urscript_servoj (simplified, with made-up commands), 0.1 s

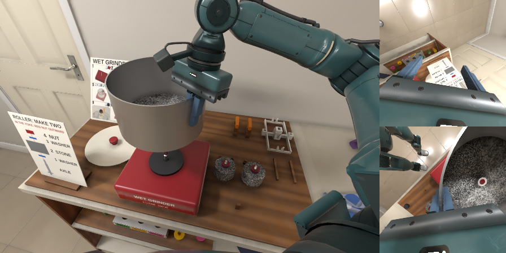R joints 92 55 -71 117 106 -98 -45, 384 -185 1185, -1 20 -98, 94 35 6, 5. L joints 125 78 -101 127 86 -92 -25, 409 342 1217, 43 11 -90, 85 30 44, 96. Torso joints 504. Base. Camera 106 -39 1439, 67 -34 -66, -46 -89 0
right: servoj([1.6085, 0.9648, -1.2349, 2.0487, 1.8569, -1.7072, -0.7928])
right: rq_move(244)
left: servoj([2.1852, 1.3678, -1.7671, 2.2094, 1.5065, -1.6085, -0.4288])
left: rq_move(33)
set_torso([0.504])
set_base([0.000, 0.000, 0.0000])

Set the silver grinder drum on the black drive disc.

right: servoj([1.5853, 1.0059, -1.2229, 2.1463, 1.7990, -1.6253, -0.7436])
right: rq_move(255)
left: servoj([2.1722, 1.3736, -1.7523, 2.2167, 1.5041, -1.6107, -0.4269])
set_base([0.000, 0.000, -0.0004])
